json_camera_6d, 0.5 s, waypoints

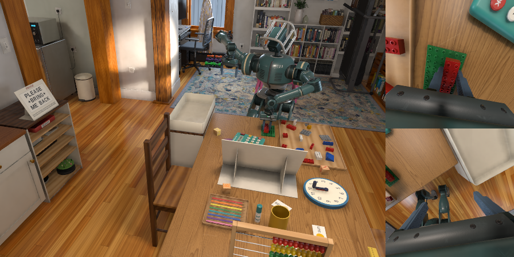R 279 -418 2189, -1 87 49, -85 -27 46, 110. L 525 -2 2020, -1 87 50, -98 -11 18, 30. Base. Camera 1768, 1 -87 -49
{"right": {"position": [0.279, -0.418, 2.189], "rotation": [-0.530, 0.412, -0.741, -0.848, -0.271, 0.456], "gripper": 0.110}, "left": {"position": [0.525, -0.002, 2.020], "rotation": [-0.212, 0.487, -0.847, -0.977, -0.110, 0.181], "gripper": 0.030}, "base": [0.000, 0.000, 0.000]}

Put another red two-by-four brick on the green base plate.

{"right": {"position": [0.279, -0.418, 2.190], "rotation": [-0.530, 0.412, -0.741, -0.848, -0.271, 0.456], "gripper": 0.110}, "left": {"position": [0.525, 0.008, 2.027], "rotation": [-0.221, 0.485, -0.846, -0.975, -0.115, 0.189], "gripper": 0.020}, "base": [0.000, 0.000, 0.000]}
